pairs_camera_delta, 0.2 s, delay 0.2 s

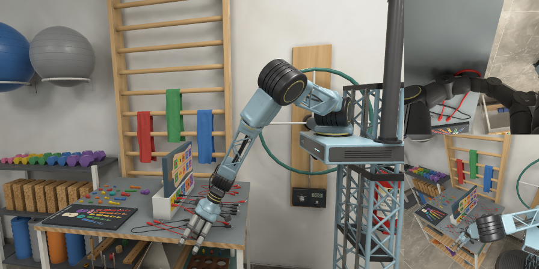R -30 435 1083, -43 90 11, -23 1 -97, 0, tips 0 -12 157, 30 108 170, 0 4 158, -30 105 171. Camera 1394, -4 -99 -15

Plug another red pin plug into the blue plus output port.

position x=+56 y=+1 z=-13 rotation rx=+0.0 ry=+0.1 rz=-0.1 grip=+1 thumb thumb_x=+0 thumb_y=+18 thumb_z=-12 index index_x=+0 index_y=-9 index_z=+5 middle middle_x=+0 middle_y=-27 middle_z=-21 ring ring_x=+0 ring_y=-6 ring_z=+4
